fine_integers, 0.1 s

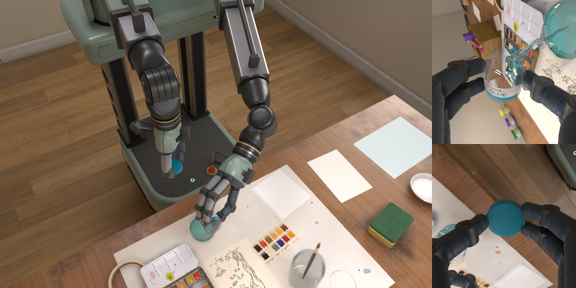R 534 -243 119, 0 0 -100, -78 63 0, 32, tips 0 -25 145, 12 25 146, -12 25 146. L 697 -235 107, 41 -81 -43, 5 49 -87, 35, tips 0 26 145, 12 -26 147, -12 -26 147. Camera 1035 -422 798, -56 33 -76, 51 86 0
53414,-24328,11860,-13594,28316,-19,3249,0,-2460,14490,1152,2512,14606,-1152,2487,14605,69723,-23521,10711,-2373,23614,-13982,3485,0,2616,14520,1152,-2592,14665,-1151,-2566,14656

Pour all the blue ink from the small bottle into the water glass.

53413,-24327,11863,-13594,28316,-21,1755,0,-1032,13994,1151,1343,14315,-1151,1357,14310,69425,-23619,10718,-709,22683,-13960,2002,0,86,13527,1151,-490,13984,-1152,-495,13961
